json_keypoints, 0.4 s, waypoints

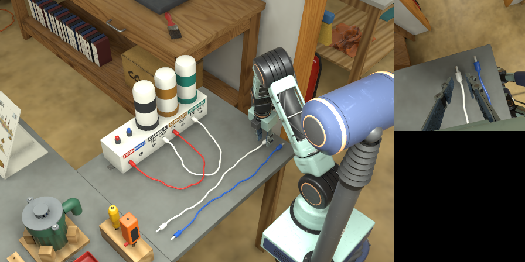R 418 -255 34, 0 -21 -98, -100 0 -1, 36. Base. Camera -287 819 1422, 49 -48 -73, -71 -71 0
{"arm": {"points": [417.4, -230.1, 151.8, 445.9, -255.4, 34.6, 390.1, -255.1, 34.3]}, "base": [0.0, 0.0, 0.000]}

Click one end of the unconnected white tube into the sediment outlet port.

{"arm": {"points": [417.5, -229.5, 139.3, 446.4, -254.7, 22.2, 390.6, -254.5, 21.7]}}
